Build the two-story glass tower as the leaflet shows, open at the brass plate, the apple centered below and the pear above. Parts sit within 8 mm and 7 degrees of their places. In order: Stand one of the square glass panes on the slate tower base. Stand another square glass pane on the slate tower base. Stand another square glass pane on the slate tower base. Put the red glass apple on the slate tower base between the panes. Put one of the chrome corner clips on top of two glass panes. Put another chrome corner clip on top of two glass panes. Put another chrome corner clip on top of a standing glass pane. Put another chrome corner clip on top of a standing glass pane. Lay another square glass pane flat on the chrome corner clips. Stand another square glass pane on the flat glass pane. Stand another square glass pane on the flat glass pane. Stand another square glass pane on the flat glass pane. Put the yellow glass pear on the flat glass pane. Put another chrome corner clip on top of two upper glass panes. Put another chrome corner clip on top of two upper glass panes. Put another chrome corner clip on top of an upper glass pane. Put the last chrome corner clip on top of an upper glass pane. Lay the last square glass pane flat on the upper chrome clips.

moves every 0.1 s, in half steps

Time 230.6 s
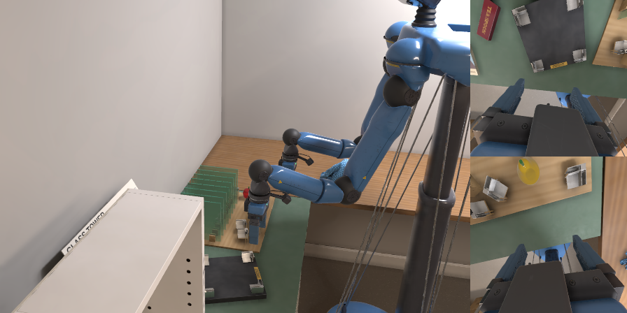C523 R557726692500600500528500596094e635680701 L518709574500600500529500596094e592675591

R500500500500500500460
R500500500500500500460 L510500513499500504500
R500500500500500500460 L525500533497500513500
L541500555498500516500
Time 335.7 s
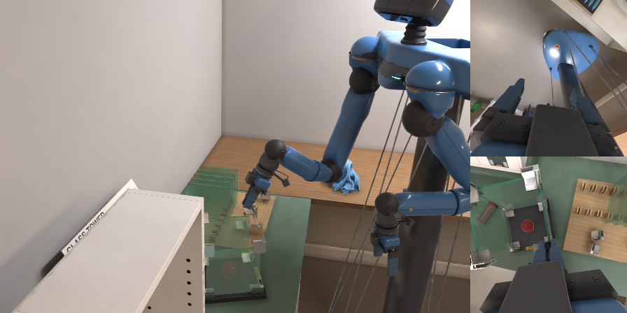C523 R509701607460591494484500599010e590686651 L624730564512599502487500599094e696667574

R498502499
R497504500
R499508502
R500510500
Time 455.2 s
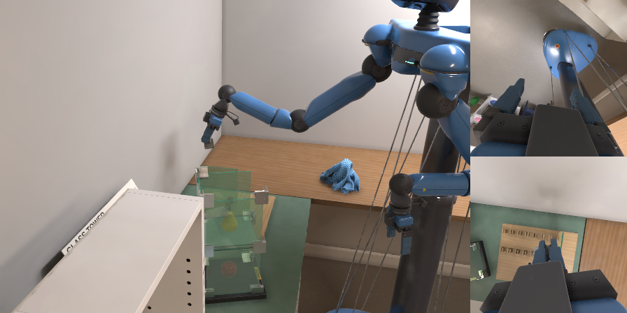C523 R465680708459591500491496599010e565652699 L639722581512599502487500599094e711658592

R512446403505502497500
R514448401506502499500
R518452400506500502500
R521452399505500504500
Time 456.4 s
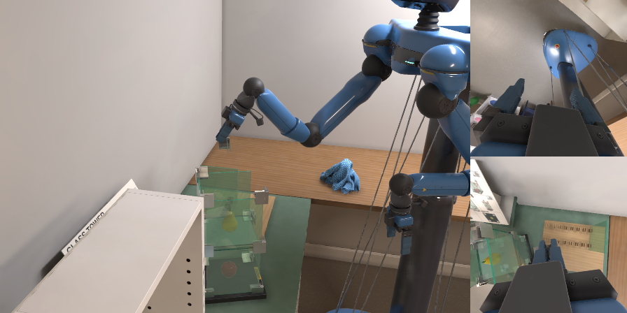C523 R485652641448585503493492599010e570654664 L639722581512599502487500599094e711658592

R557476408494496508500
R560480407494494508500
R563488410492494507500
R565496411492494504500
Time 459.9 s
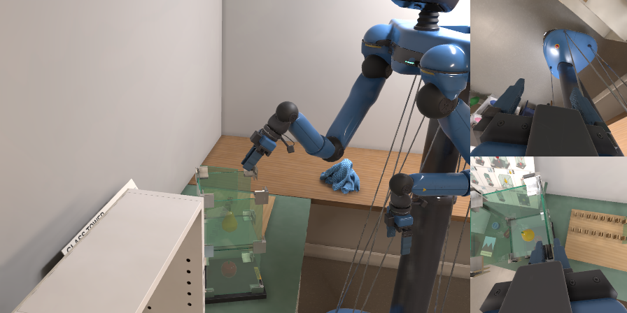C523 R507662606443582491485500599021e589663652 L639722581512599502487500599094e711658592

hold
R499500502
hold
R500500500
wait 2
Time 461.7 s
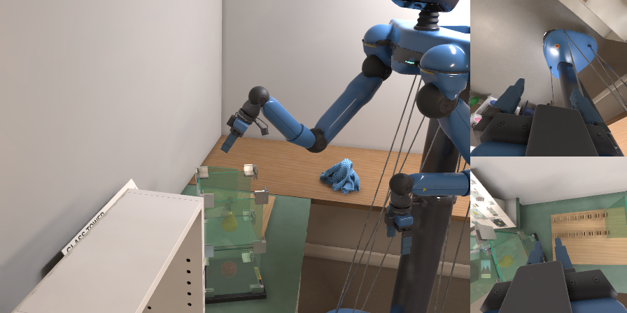C523 R488663644450586497511510599026e576660666 L639722581512599502487500599094e711658592

R481564592502516491500
R483568593502514491500
R484566594503512490500
R486566593504508488500
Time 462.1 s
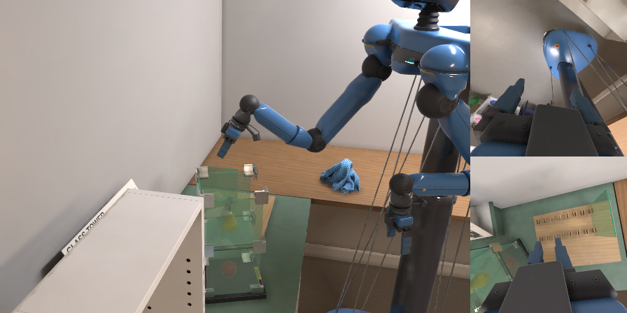C523 R484678664457590503522507597026e578664676 L639722581512599502487500599094e711658592

R487564594506506489500
R489562595505504491500
R492560595503502490500
R493560596503500490500
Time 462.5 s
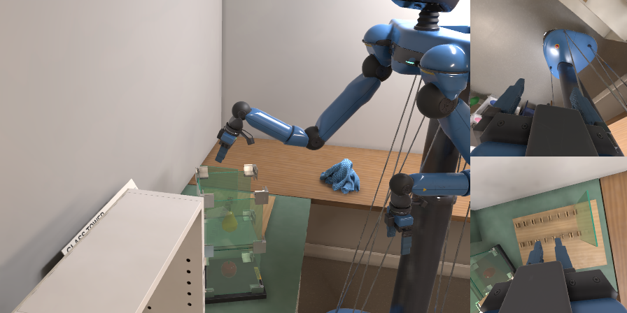C523 R482692686464593507524502597026e578665685 L639722581512599502487500599094e711658592

R493558596503498490500
R498556597500498490500
R503552596500498490500
R506550593502496491500
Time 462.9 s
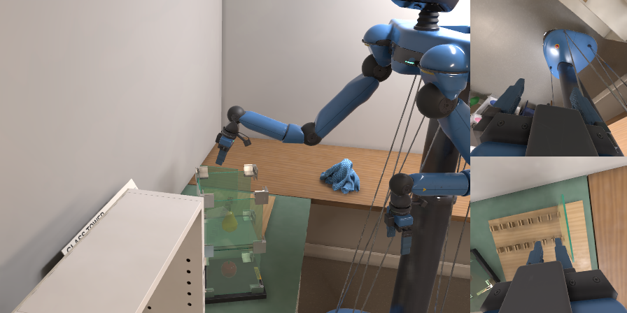C523 R482705708472596507523500597026e577664694 L639722581512599502487500599094e711658592

R505540578499496494500
R505528555498498496500
R503512528
hold
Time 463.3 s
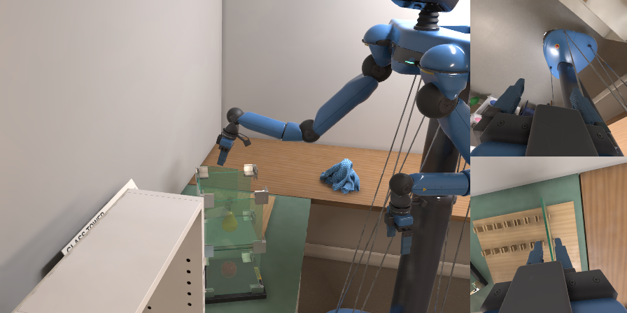C523 R483710718474597505521500598026e576663700 L639722581512599502487500599094e711658592

hold
R500500497
R500504500
R496518502
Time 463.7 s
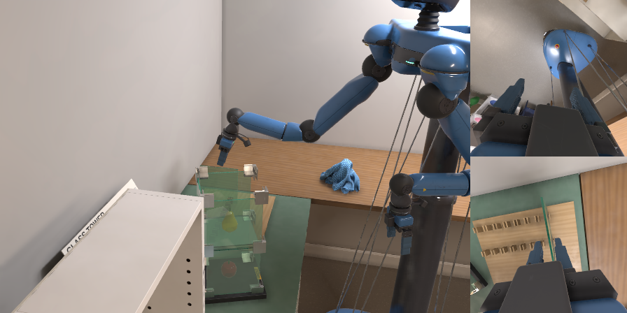C523 R483711718474596505521500598026e576663700 L639722581512599502487500599094e711658592

R493536502
R490542503
R489542501
R489542501
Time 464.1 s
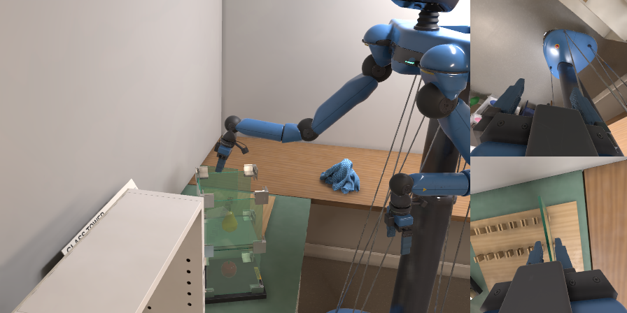C523 R481720718475597505521500598026e575662700 L639722581512599502487500599094e711658592

R489540501500500500500
R490536503
R493530502
R496518502
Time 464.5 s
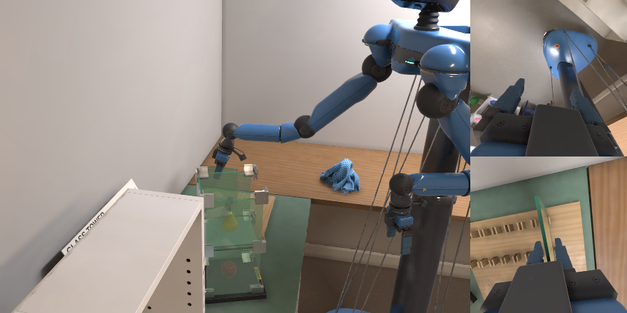C523 R479728719475597505521500598026e571659701 L639722581512599502487500599094e711658592

hold
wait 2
R501498498500500500473
hold
hold
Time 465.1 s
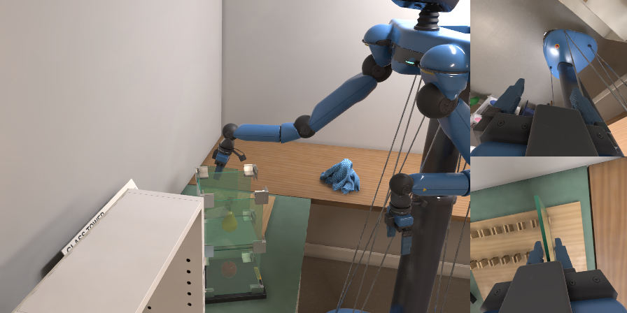C523 R479728718475597505521500598026e571658701 L639722581512599502487500599094e711658592

hold
hold
hold
hold
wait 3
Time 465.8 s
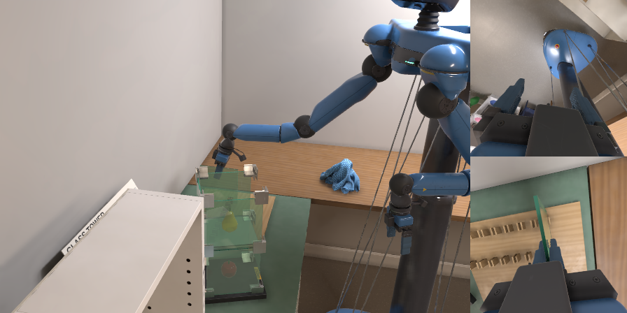C523 R479728719475597505521500598009e571658701 L639722581512599502487500599094e711658592

R500474500
R498448499
R497428495504496501500
R497422485509492502500
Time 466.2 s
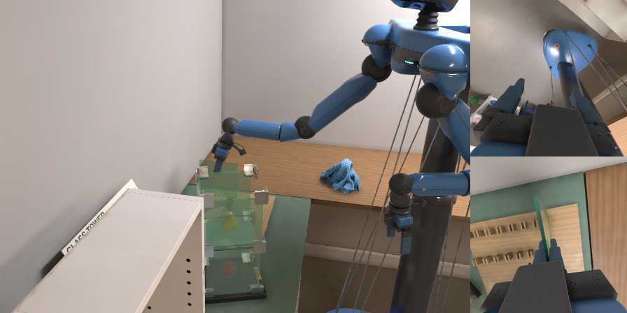C523 R478719718475597506520499598009e572659700 L639722581512599502487500599094e711658592

R492424468518482504500
R485430450526472505500
R482430435531468506500
R482428425532466507500
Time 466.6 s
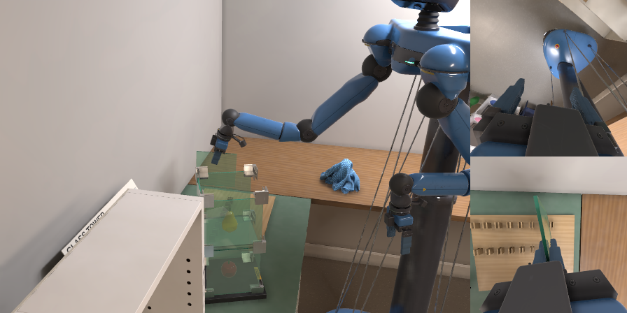C523 R476703708470593518502481598009e572660693 L639722581512599502487500599094e711658592

R487428419531468509500
R494430417530470511500
R497432416527472514500
R499434413523474516500
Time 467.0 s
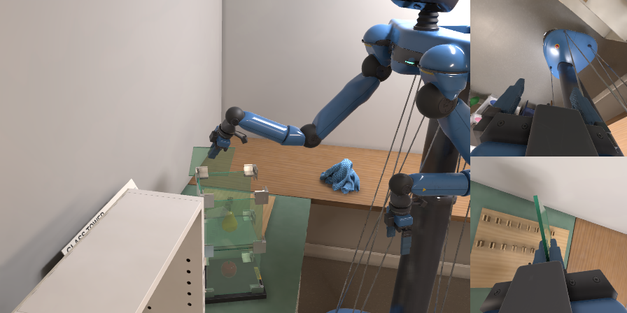C523 R473688690457585531482458589009e575662681 L639722581512599502487500599094e711658592

R505436410522476514500
R508440409520476516500
R512442407518476516500
R516442406516476518500
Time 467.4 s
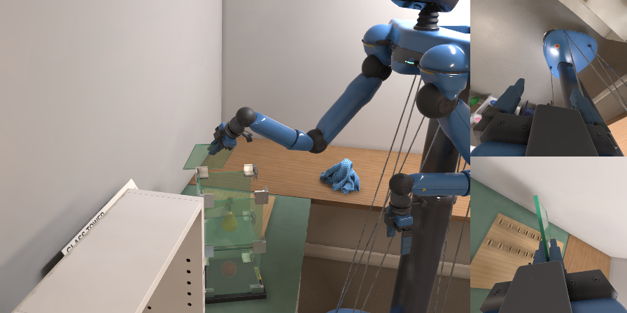C523 R474675669441574534472442577009e579664672 L639722581512599502487500599094e711658592

R518442405515476520500
R523446406515476520500
R527448407515476520500
R530448407512476520500
